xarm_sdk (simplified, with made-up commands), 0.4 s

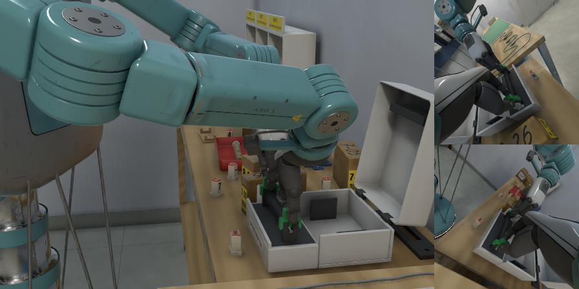R 504 -25 96, 1 1 -100, -26 96 1, 0, tips 14 37 124, 17 58 125, 7 45 62. L 456 98 94, 2 -2 -100, -47 88 -3, 0, tips 13 -35 124, 16 -56 125, 7 -45 63. Base. Camera 554 -715 422, -22 93 -30, 97 22 -2
right.set_servo_cartesian([503.5, -24.6, 95.6, 179.4, 0.6, -164.7])
right.set_gripper_position(0)
right.move_thumb(13.6, 37.5, 123.9)
right.move_index(16.9, 57.7, 125.3)
right.move_middle(6.9, 44.7, 62.4)
left.set_servo_cartesian([455.9, 98.3, 94.0, -178.5, 0.5, -151.8])
left.set_gripper_position(0)
left.move_thumb(13.4, -35.4, 123.6)
left.move_index(16.1, -55.7, 125.0)
left.move_middle(6.7, -45.2, 62.6)
base.move(0.0, 0.0, 0.0)

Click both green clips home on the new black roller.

right.set_servo_cartesian([503.7, -24.8, 99.1, 179.8, 0.3, -164.5])
right.move_thumb(18.0, 62.2, 114.0)
right.move_index(20.3, 32.9, 114.2)
right.move_middle(6.9, 44.7, 62.3)
left.set_servo_cartesian([456.1, 98.3, 97.0, -179.0, 0.2, -151.9])
left.move_thumb(18.4, -59.4, 114.6)
left.move_index(21.0, -32.0, 114.1)
left.move_middle(6.6, -45.2, 62.3)
base.move(0.0, 0.3, 0.0)
